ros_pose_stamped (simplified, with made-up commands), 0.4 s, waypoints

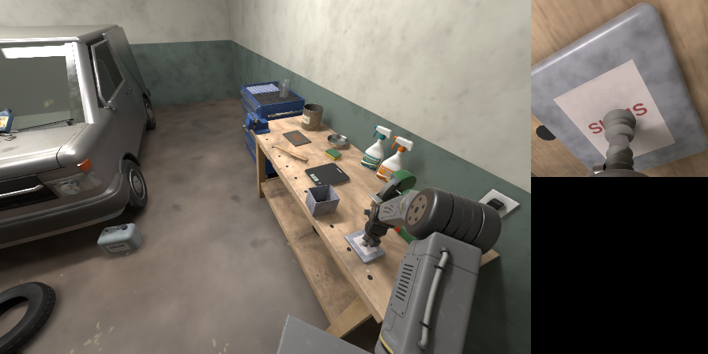R 561 -44 9, 0 0 -100, 47 -88 0, 0. Base. Camera 18 184 757, 69 28 -66, 38 -93 0
pose: {position: {x: 0.5614, y: -0.0443, z: 0.0091}, orientation: {x: -0.970, y: -0.244, z: 0.001, w: 0.000}}
gripper: {position: 0.0000}
base: {forward: 0.0000, left: 0.0000, turn_left: 0.000}

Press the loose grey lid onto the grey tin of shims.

pose: {position: {x: 0.5919, y: 0.0013, z: 0.1190}, orientation: {x: -0.903, y: -0.431, z: 0.000, w: -0.001}}
base: {forward: 0.0000, left: 0.0001, turn_left: 0.000}
